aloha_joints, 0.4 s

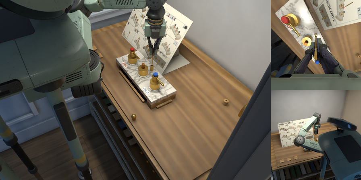R joints -76 108 62 122 59 102 -115, 567 53 188, 0 0 -100, 87 -50 -1, 4. Torso joints 614. Base. Camera 81 -637 838, 34 59 -73, 87 -50 0
[-1.319, 1.892, 1.086, 2.131, 1.031, 1.785, -2.000, 0.04, 0.614, 0.000, 0.000, 0.000]

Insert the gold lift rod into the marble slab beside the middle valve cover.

[-1.322, 1.885, 1.095, 2.139, 1.041, 1.777, -1.999, 0.00, 0.614, 0.000, 0.000, 0.000]
